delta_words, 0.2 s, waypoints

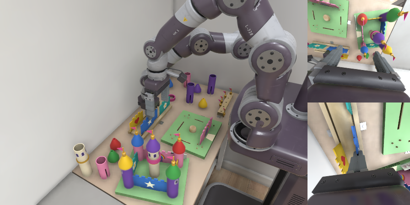R -47 700 834, -1 100 0, 85 1 -52, 3. L 0 478 635, 0 100 0, -52 0 -86, 94. Base. Camera 784, -2 59 81, 100 3 0

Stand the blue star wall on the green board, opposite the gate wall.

R right 33 up 29 tipaway 0 close 3 L right 1 tipaway 0 B500500500
